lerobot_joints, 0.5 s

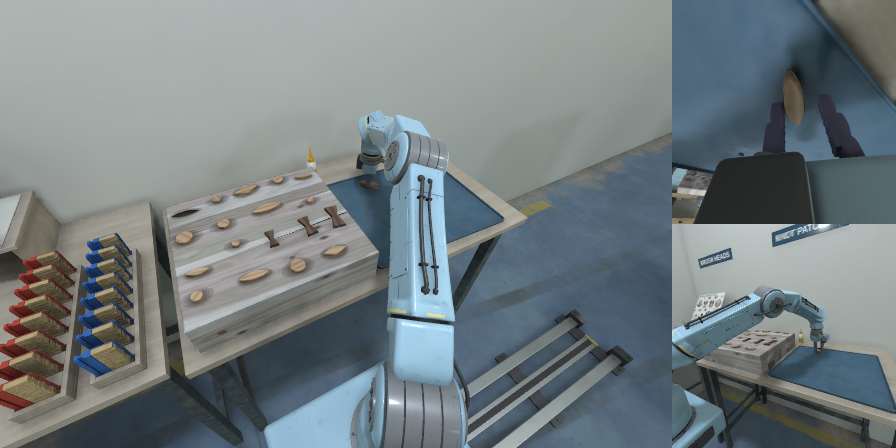R joints 35 61 20 54 -42 79 -87, 669 -308 31, 1 0 -100, 74 -67 0, 34. Torso joints 399. Base. Camera 13 148 629, 63 -32 -71, -45 -89 0
{"j1.pos": 35.1, "j2.pos": 61.1, "j3.pos": 20.3, "j4.pos": 54.4, "j5.pos": -41.6, "j6.pos": 79.1, "j7.pos": -87.4, "grip.pos": 48, "t1.pos": 398.8, "forward.pos": 0.0, "left.pos": 0.0, "turn_left.pos": 0.0}

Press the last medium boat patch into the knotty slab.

{"j1.pos": 35.1, "j2.pos": 61.1, "j3.pos": 20.3, "j4.pos": 54.5, "j5.pos": -41.5, "j6.pos": 79.0, "j7.pos": -87.4, "grip.pos": 0, "t1.pos": 398.8, "forward.pos": 0.0, "left.pos": -0.2, "turn_left.pos": 0.0}
